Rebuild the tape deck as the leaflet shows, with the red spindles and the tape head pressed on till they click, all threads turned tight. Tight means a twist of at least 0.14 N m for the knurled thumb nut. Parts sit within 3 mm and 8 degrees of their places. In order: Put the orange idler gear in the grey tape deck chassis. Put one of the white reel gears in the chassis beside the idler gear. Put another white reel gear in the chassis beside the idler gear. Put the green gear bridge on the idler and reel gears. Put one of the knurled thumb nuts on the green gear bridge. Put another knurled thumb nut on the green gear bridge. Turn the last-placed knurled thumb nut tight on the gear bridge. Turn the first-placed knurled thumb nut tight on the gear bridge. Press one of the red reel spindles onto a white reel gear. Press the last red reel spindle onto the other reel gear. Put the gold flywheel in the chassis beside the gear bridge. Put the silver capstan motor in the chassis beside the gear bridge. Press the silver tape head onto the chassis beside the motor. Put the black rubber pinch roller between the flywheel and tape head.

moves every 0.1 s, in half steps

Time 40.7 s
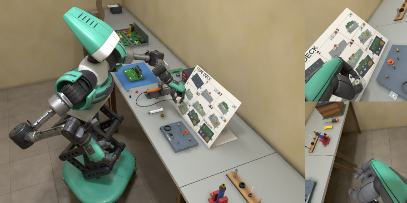C537 R464723459554561558529551419015t515526624i515568625m507544574r490541566l478539559e361723482 L544737572506600499401506515002t516466624i516443625m506455563r489457556l478458551e513717658

L504504415500462498500
L502508413500462498500e515494378
L502514409500462498500
L504522407500462498500
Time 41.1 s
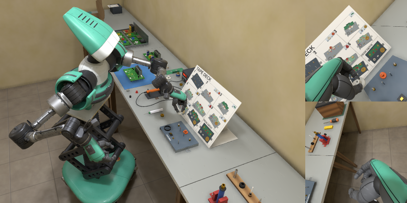C537 R464723459554561558529551419015t515526624i515568625m507544574r490541566l478539559e361723482 L545740552506600501401506484002t516466624i516443625m506455563r489457556l478458551e517716633

L503540421500468498500e489490401
L503556442500474496500e490482433
L503558472e497484468
L501548492e501490492
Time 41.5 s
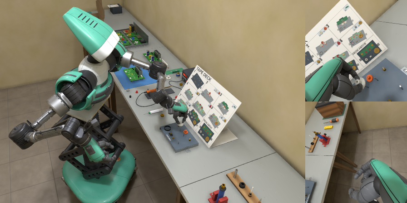C537 R464723459554561558529551419015t515526624i515568625m507544574r490541566l478539559e361722482 L545750541507600503405508469002t516466624i516443625m506455563r489457556l478458551e515714617

L500528502498500500500e502496504
hold
Lt500489497
hold
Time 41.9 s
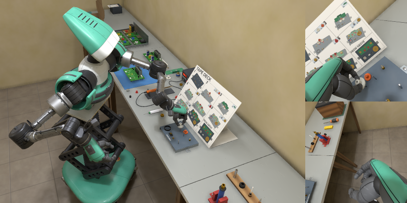C537 R464723459554561558529551419015t515526624i515568625m507544574r490541566l478539559e361722483 L545753541507600502405507469002t516466624i516443625m506455563r489457556l478458551e515713618

L500500502500500502500
L502502504498500504500
L505504506495500507500e505494512
L502506504
